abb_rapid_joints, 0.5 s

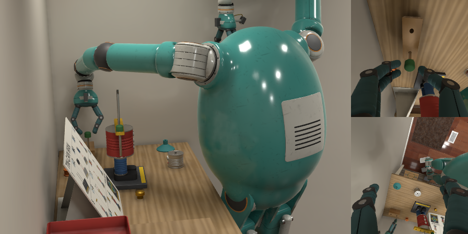R joints -25 145 58 117 -44 77 67, 308 -182 380, 0 -1 -100, -99 17 0, 126, tips 0 -75 146, 12 74 147, -12 74 147. L joints 90 37 -98 42 -73 92 -99, 550 287 121, -29 17 -94, -49 -87 -1, 35, tips 0 27 145, 12 -26 147, -12 -26 147. Torso joints 486. Base. Camera -1256 1324 745, 75 -60 -27, -63 -78 -2
T_ROB_R: MoveAbsJ [-25.3,144.8,58.5,117.5,-44.5,77.3,66.9], vmax, fine, tool0;
T_ROB_R: g_MoveTo 126.1;
T_ROB_R: Set_thumb [0.0,-74.9,145.6];
T_ROB_R: Set_index [11.5,73.6,146.7];
T_ROB_R: Set_middle [-11.5,73.6,146.7];
T_ROB_L: MoveAbsJ [90.5,37.2,-98.4,41.5,-73.4,91.5,-99.1], vmax, fine, tool0;
T_ROB_L: g_MoveTo 35.4;
T_ROB_L: Set_thumb [0.0,26.7,145.5];
T_ROB_L: Set_index [11.5,-25.9,146.5];
T_ROB_L: Set_middle [-11.5,-25.8,147.0];
Set_torso [486.3];
Set_base [0.0,0.0,0.0];

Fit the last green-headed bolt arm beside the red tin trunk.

T_ROB_L: MoveAbsJ [89.5,36.5,-98.5,40.7,-73.6,90.8,-99.4], vmax, fine, tool0;
T_ROB_L: g_MoveTo 16.3;
T_ROB_L: Set_thumb [0.0,16.9,145.4];
T_ROB_L: Set_index [11.5,-16.4,146.5];
T_ROB_L: Set_middle [-11.5,-14.4,147.0];
